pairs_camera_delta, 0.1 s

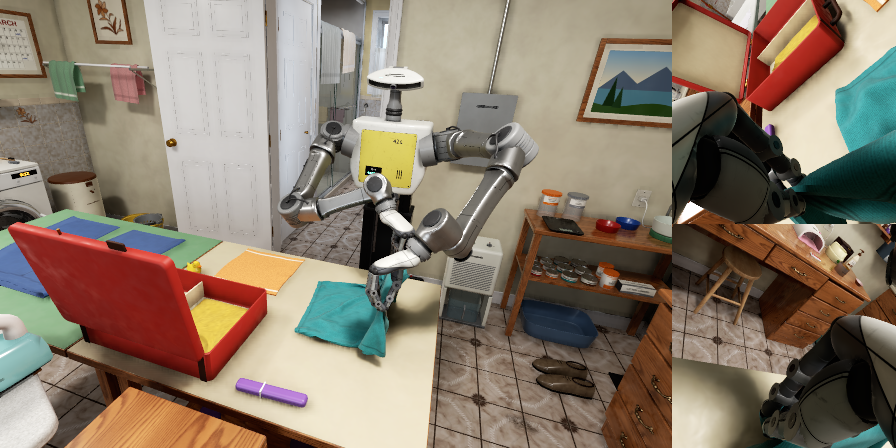R 200 103 1081, -5 95 30, 64 26 -72, 0, tips 17 41 135, 26 54 136, 9 54 137, -11 47 60. L 112 195 860, -13 99 12, 99 13 2, 0, tips 17 -40 135, 28 -54 136, 7 -56 136, -11 -51 131. Base. Camera 1497, 4 -92 -40

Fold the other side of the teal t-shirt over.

R: position x=-18 y=-27 z=-7 rotation rx=-0.8 ry=-1.8 rz=-0.8 thumb thumb_x=+3 thumb_y=+25 thumb_z=-10 index index_x=-3 index_y=-12 index_z=-5 middle middle_x=-3 middle_y=-12 middle_z=-7 ring ring_x=+0 ring_y=-1 ring_z=+0 | L: position x=-16 y=-27 z=-6 rotation rx=-0.8 ry=-0.1 rz=+0.3 thumb thumb_x=+3 thumb_y=-25 thumb_z=-9 index index_x=-6 index_y=+14 index_z=-6 middle middle_x=-1 middle_y=+8 middle_z=-4 ring ring_x=+0 ring_y=+0 ring_z=+0 | base forward=+0 left=+0 turn_left=+0.0
